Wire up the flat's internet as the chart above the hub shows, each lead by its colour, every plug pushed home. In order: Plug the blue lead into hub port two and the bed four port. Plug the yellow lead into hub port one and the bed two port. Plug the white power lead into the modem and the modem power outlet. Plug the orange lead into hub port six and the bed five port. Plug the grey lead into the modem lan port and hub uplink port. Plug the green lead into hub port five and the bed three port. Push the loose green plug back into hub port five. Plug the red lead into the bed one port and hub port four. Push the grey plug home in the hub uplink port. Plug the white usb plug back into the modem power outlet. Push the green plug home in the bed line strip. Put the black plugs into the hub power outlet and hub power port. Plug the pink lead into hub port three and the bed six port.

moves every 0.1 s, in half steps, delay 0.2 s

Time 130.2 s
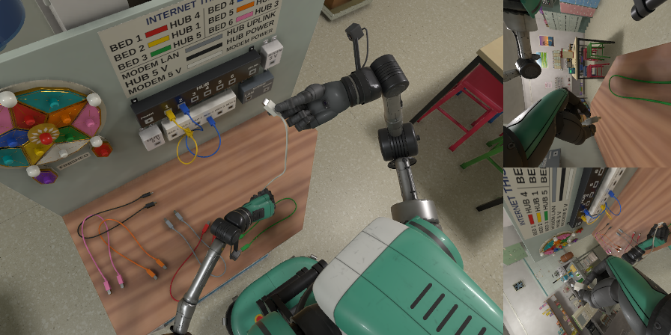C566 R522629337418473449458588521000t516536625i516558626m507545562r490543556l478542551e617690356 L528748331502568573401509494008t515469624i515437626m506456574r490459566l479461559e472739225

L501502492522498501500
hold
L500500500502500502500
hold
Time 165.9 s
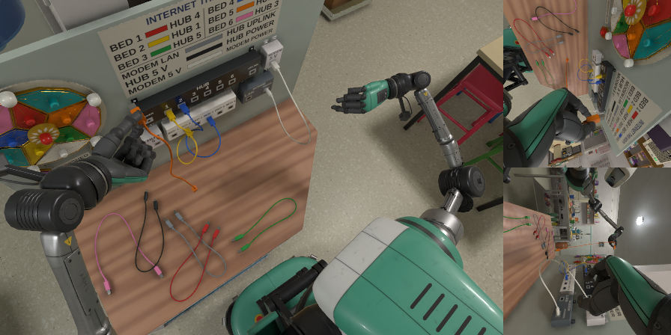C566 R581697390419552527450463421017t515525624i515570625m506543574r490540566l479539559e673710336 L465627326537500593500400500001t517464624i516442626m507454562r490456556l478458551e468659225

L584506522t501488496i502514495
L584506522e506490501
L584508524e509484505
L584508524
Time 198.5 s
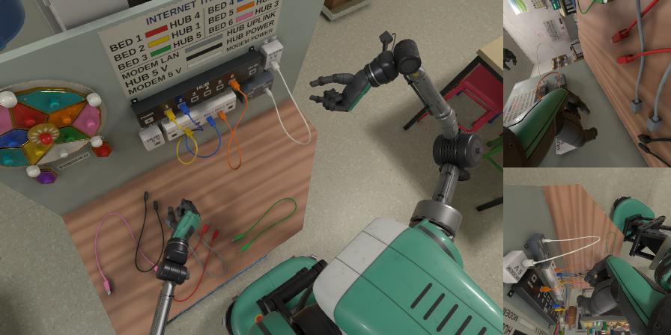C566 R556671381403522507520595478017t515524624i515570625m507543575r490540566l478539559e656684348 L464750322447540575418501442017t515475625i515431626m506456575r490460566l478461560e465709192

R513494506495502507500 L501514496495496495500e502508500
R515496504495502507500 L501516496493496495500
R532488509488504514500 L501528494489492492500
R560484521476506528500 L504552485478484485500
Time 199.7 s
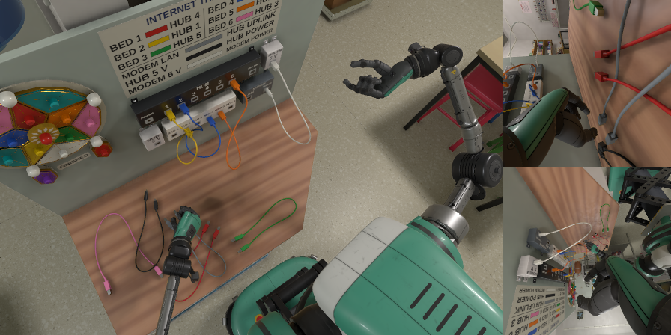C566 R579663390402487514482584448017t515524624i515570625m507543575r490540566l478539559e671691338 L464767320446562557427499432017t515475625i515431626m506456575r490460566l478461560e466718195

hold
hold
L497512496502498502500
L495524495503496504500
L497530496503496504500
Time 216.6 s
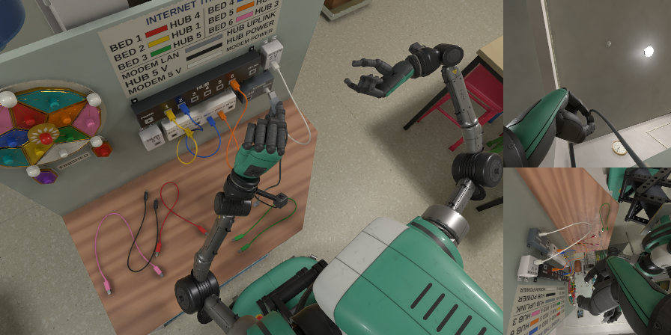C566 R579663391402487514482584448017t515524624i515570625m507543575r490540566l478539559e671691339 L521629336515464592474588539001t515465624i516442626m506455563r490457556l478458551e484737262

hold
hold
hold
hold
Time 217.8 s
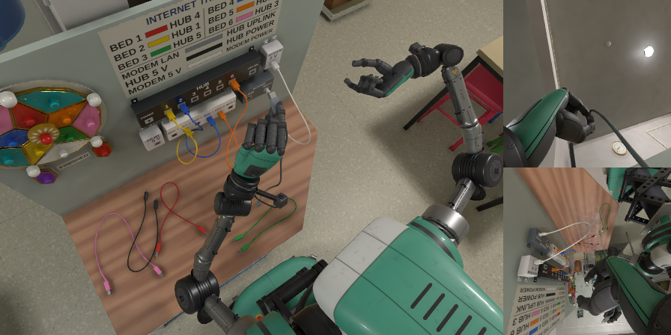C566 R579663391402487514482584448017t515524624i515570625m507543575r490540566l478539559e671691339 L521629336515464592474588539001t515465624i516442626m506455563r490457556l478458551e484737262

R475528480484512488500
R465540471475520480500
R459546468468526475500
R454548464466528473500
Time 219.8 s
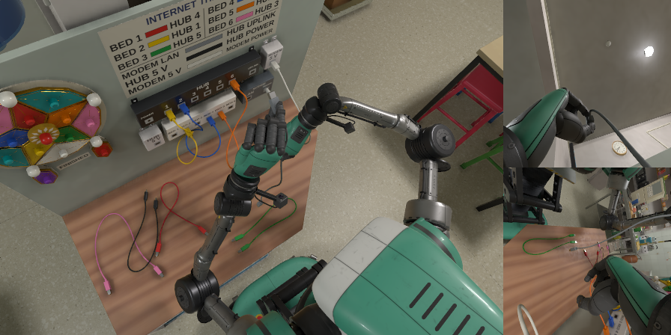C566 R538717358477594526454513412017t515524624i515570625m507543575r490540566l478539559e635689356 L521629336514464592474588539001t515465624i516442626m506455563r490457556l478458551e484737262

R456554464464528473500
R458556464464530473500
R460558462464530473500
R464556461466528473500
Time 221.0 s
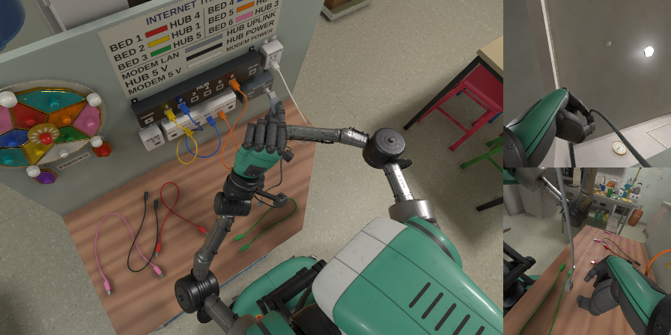C566 R523746333523590463418498443017t515524624i515570625m507543575r490540566l478539559e612701356 L521629336515464592474588539001t515465624i516442626m506455563r490457556l478458551e484737262

R500500500
hold
hold
R511500494500500498500
R521500491
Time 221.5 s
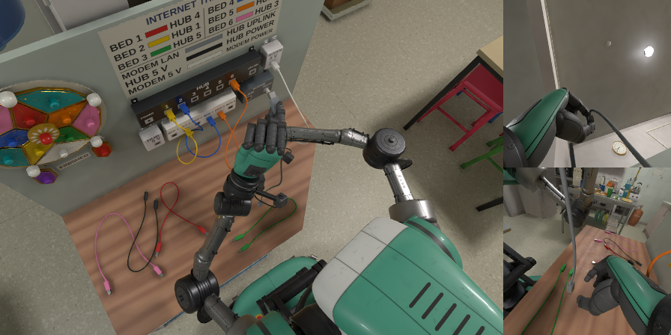C566 R523746333523590463418498443017t515524624i515570625m507543575r490540566l478539559e613701356 L521629336515464592474588539001t515465624i516442626m506455563r490457556l478458551e484737262

R524502486501498496500e518490501
R520502483
R514500484
R512502486t500503500i500497500
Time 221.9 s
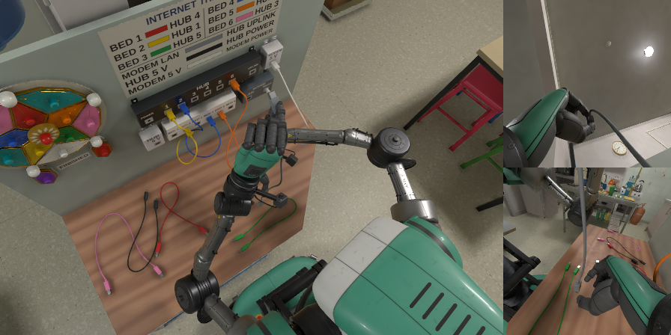C566 R527746330525590464418500442017t515524624i515570625m507543575r490540566l478539559e616700356 L521629336515464592474588539001t515465624i516442626m506455563r490457556l478458551e484737262

Rt500505500i500495500
Rt500505500
R500498500t500505500i500495500
Rt500504500i500495500
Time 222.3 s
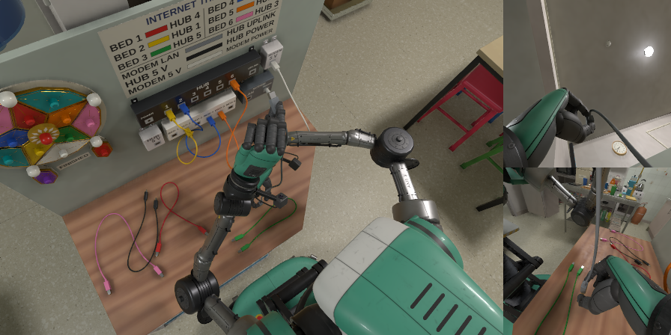C566 R529747329525590464418500442011t515528624i516566626m507543575r490540566l478539559e618700357 L521629337515464592474588539001t515465624i516442626m506455563r490457556l478458551e484737262

Rt500504500i500495500
Rt499504500i500494500
Rt500504500i501494500
Rt500506498i501493498m500500499
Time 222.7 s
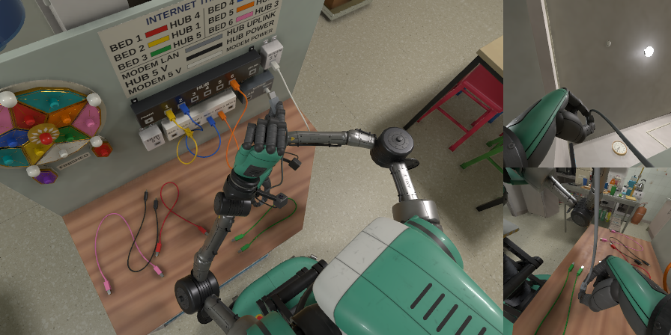C566 R529746329525590464418500442005t515532625i515561626m507543575r490540566l478539559e618700357 L521629336515464592474588539001t515465624i516442626m506455563r490457556l478458551e484737262

Rt502517494i503483493m500500497r500500497l501500498
Rt504527488i505474487
Rt504529487i505473486m500500497r500500497l501501497
Rt504529487i506472486m500500497r500500497
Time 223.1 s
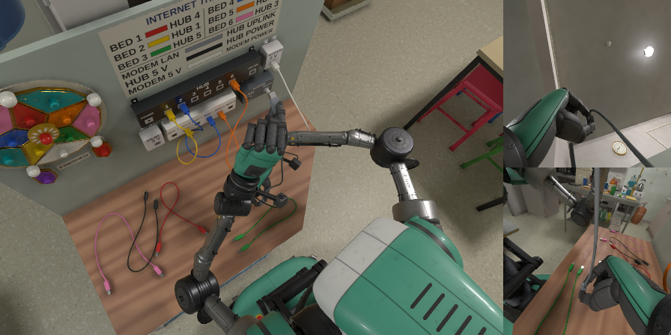C566 R529746329525590464418500442002t515533624i516558625m507544572r490540564l479539558e618700357 L521629336515464592474588539001t515465624i516442626m506455563r490457556l478458551e484737262

Rm500500497r500500497l500500498
Rm500500497r500500497l500500498
Rm500500497r500500497l500500498
hold
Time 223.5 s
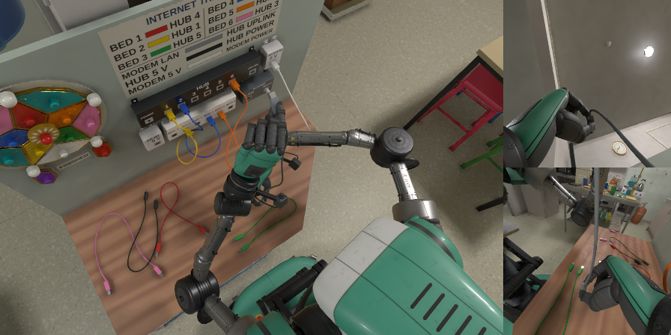C566 R529746329525590464418500442002t515534624i516558625m507544568r490540560l479540554e618700357 L521629336515464592474588539001t515465624i516442626m506455563r490457556l478458551e484737262

Rm500500497r500501497l500501498
hold
R502496500m500500497l500501498 L500504500
R513472506509500507500t504528488r499501499 L494528499497498496500
R529444516520500513500 L488558500495498493500
R540416526532502522500m500501498r500501499 L487588508493498491500
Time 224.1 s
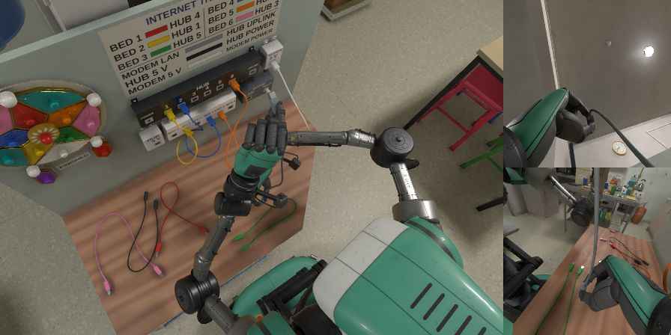C566 R529746329525590464418500442002t515534624i516558625m507544564r490541557l478541552e619699357 L521630336514464592474588539001t515465624i516442626m506455563r490457556l478458551e485739260

R547402533540502526500 L487606518490498489500t502485495i503516494
R545392544545502530500 L488616530488498488500t503482493i504519492
R540392553545502532500r499501499 L490618540488498486500t503479492i504522491
R532396562545500532500 L491618550486496488500t503476490i503524488
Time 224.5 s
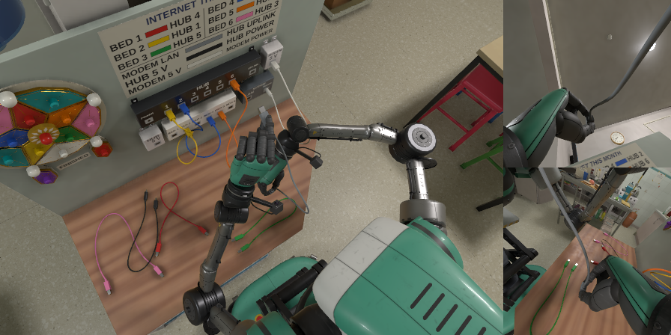C566 R537728336509599488418500443003t515534624i516558625m507545562r490542556l478541551e636689355 L518649339510469594480592533001t515464624i516443626m506455563r490457556l478458551e492752250

R523402569545500532500 L494616555486496488500t503478492i501522490
R510410579545502530500 L497612559486498486500t503486496i503514495m500500499
R497420589545502530500 L497610563488498486500t503488496i502512496
R482434598545502532500e515490492 L500608569488498488500e535514503
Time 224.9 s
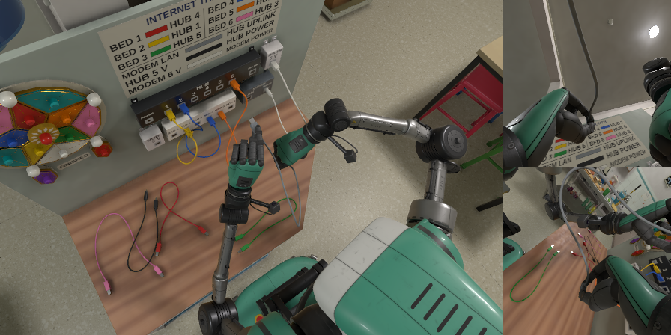C566 R542707351486597521417500444003t515534624i516558625m507545562r489543556l478541551e647684352 L516675349506477597488596524000t515464624i517443625m506455563r490457556l478458551e503761243

R469448602547502531500 L503604572486496488500i501513495e534508513
R459460605547502531500 L506600578486496486500
R451474604545502532500 L508596582486498486500t502486495i502514494m500500501
R450486597541502530500 L511590589486498488500t502487496i502513495
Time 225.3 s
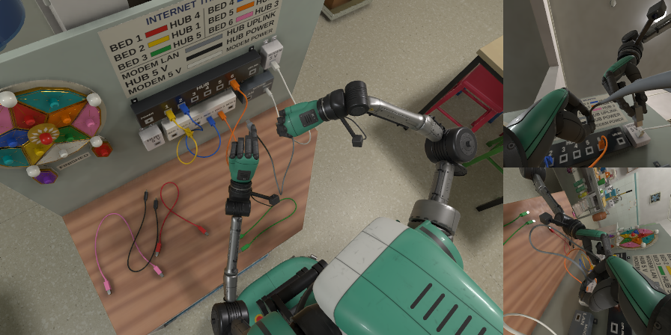C566 R537693373466579551416500445003t515534624i516558625m507545562r489543556l478541551e648683351 L516697364502485599497599515001t516465624i516443626m506455562r490457556l478458551e511763246

R452494584536502527500 L514580593486498488500t502484494i502515494
R458500567525502516500 L520562592488498488500t502481493i503518493e520474564
R467502549511500508500 L523546586488498490500t503479492i504521491e506466564
R480502525 L519526570t503476490i505524489e499462559
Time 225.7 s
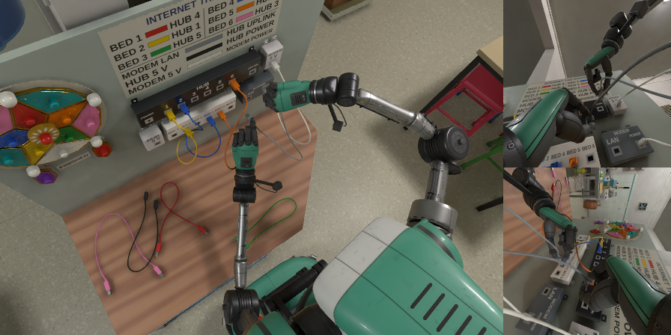C566 R527689393454555570416498446003t515534624i516558625m507545562r489543556l478541551e644686353 L518716383500494600507600506001t516465624i516443625m506455563r490457556l478458551e517759257

R491500507502500502500 L516512554496498499500t503474488i505526487e499466549
L508502529t503472488i505527487e500480528
L503500510t502480492i504521491m500500499e501494510
Lt501489496i502513495
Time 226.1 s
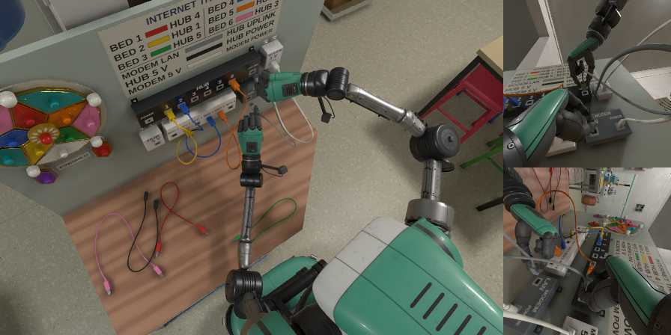C566 R523689398453551572416499446003t515534624i516558625m507545562r489543556l478541551e641686354 L522722397498498600510599502000t516464624i516443625m506455563r490457556l478458551e517753267

hold
Lt501488496
hold
hold
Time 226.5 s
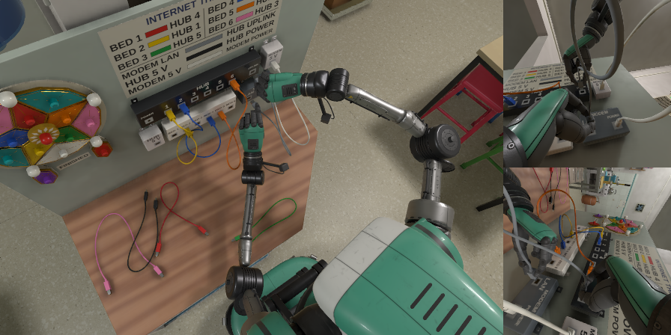C566 R523689398453551572416499446003t515534624i516558625m507545562r489543556l478541551e641686354 L522722397498499600510599501001t516465624i516443625m507455562r490457556l478458551e517753267

hold
hold
hold
hold
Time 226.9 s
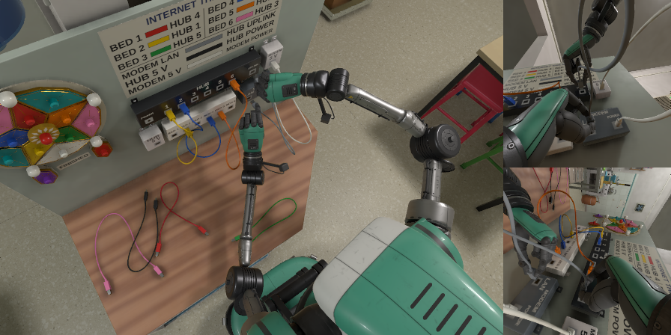C566 R523689398453551572416498446003t515534624i516558625m507545562r489543556l478541551e641686354 L522722397498499600510599501001t516465624i516443625m507455562r490457556l478458551e517753267

hold
hold
hold
hold
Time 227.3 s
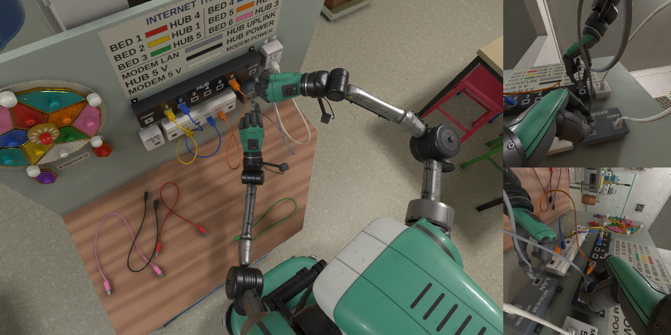C566 R523689398453551572416498446003t515534624i516558625m507545562r489543556l478541551e641686354 L522722397498499600510599501001t516465624i516443625m507455562r490457556l478458551e517753267

L497502505500500502500
L493504509501498504500e485488510
L492506511503498506500e482484513
R500500500 L492506511503498506500e484484513
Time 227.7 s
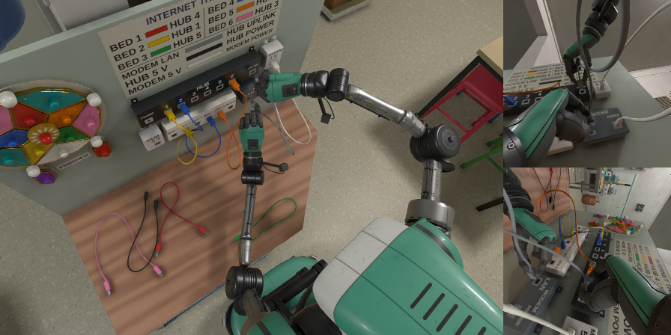C566 R523689398453551572416498446003t515534624i516558625m507545562r489543556l478541551e641686354 L522722398498499600509600501001t516465624i516443625m507455562r490457556l478458551e515752268

L495504507
hold
hold
hold
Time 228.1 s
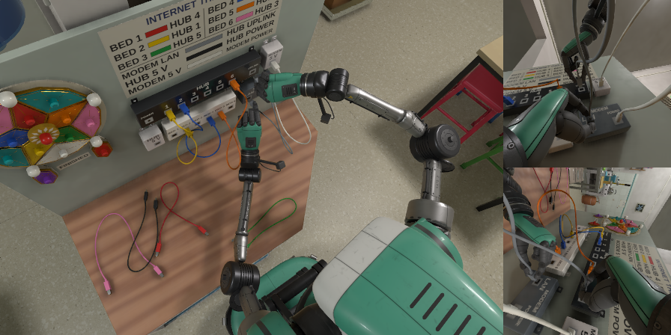C566 R523689398453551572416499446003t515534624i516558625m507545562r489543556l478541551e641687354 L520723400497497600507600503001t516465624i516443625m507455562r490457556l478458551e513749270

hold
hold
L500500500502500500500
L500500502504500497500
L499500506e496488511
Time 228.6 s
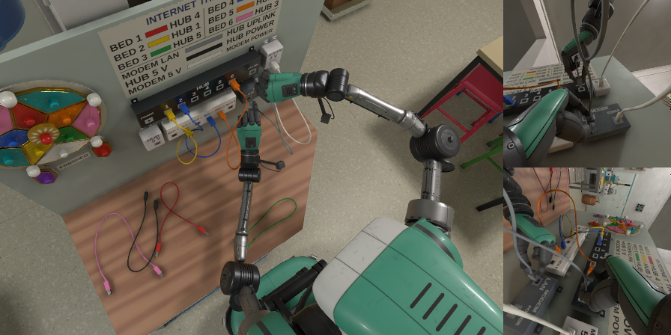C566 R523689398453551572416498446003t515534624i516558625m507545562r489543556l478541551e641687354 L520723400497497600507600503001t516465624i516443625m507455562r490457556l478458551e513749270

L495498509e490486512
L491498509e489486510
L493500509e494486511
L493500509t501486496m500500501e495488509
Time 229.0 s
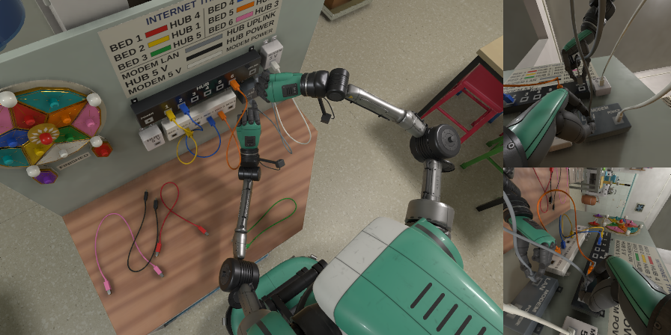C566 R523689398453551572416498446003t515534624i516558625m507545562r489543556l478541551e641687354 L519723401497496600508600504001t516465624i516443625m507455562r490457556l478458551e512747272

L500500500t501482494i502516494e502504498
hold
hold
Lt502484494
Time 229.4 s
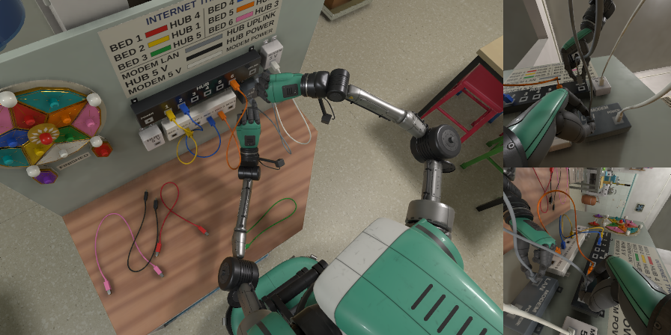C566 R523689398453551572416499446003t515534624i516558625m507545562r489543556l478541551e641687354 L520723401497496600508600504001t516464624i516442625m507455563r490457556l478458551e512747272

hold
hold
Lt502481493i504520492
Lt502478491i504523490
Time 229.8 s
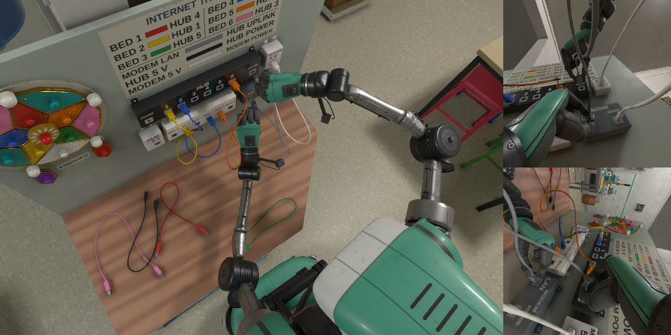C566 R523689398453551572416498446003t515534624i516558625m507545562r489543556l478541551e641687354 L520723401497496600508600504000t516464624i516442626m507455563r490457556l478458551e512747272

L500500500500500502500t502477491i503524489
L500498500500502510500t501482493i500519492m500500499e478490499
L500500500498504514500t502480492i501522490
L498500500t502477490i501524488e474484502
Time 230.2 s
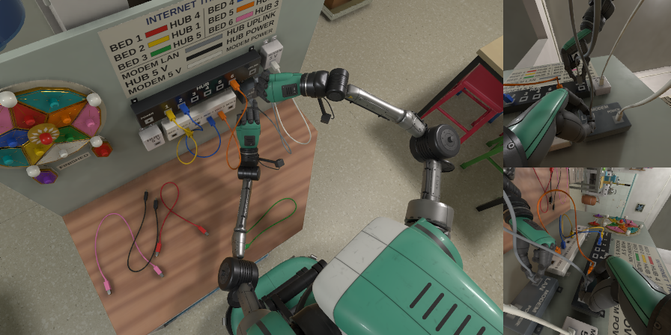C566 R523689398453551572416498446003t515534624i516558625m507545562r489543556l478541551e641687354 L519723401497496600505600504000t516464624i519442626m507455563r490457556l478458551e510746272

L496500503499502504500i502524489
L495500505t503480492i504521491
hold
L497500507t503477490i505524489
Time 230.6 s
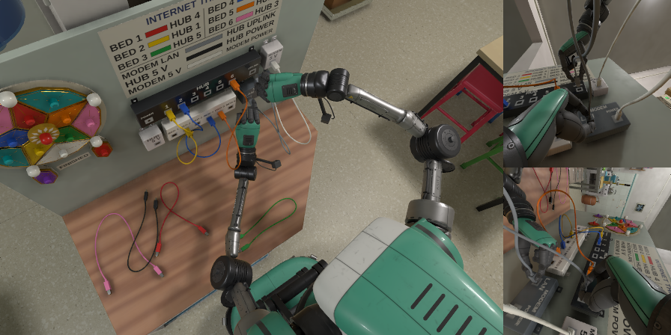C566 R523689398453551572416498446003t515534624i516558625m507545562r489543556l478541551e641686354 L519723401499497600500600503000t516464624i516443625m507455562r490457556l478458551e507744273

L497500505t502482493i503518492
Lt501487495i502513495
Lt501484494i503517493
L498500502t502481493i504520492m500500501
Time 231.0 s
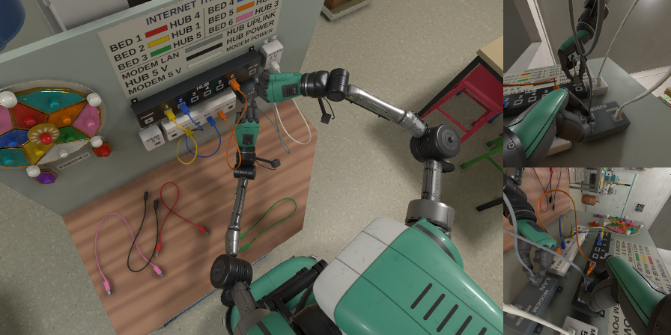C566 R523689398453551572416498446003t515534624i516558625m507545562r489543556l478541551e641686354 L519723402499497600500600503001t516464624i516442625m507455562r490457556l478458551e507743273

Lt502478491i504523490
Lt503475489i504526488
Lt502473488i502528486
L500500502t503465481i505536479
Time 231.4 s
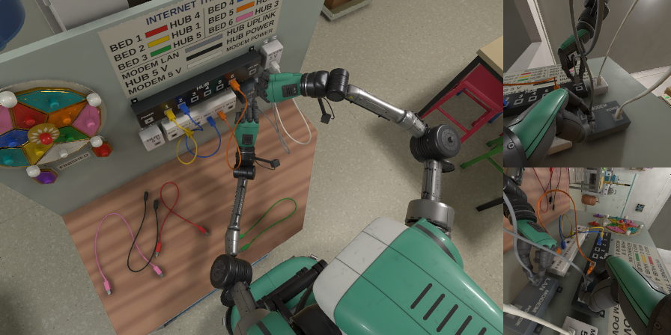C566 R523689398453551572416499446003t515534624i516558625m507545562r489543556l478541551e641687354 L518723402499497600500600503000t517464624i518443626m507455563r490457556l478458551e507743273

L495502505t505460477i508539475
L493502509i509540474e496488511
L492504511e494484513
L490504512e496484513
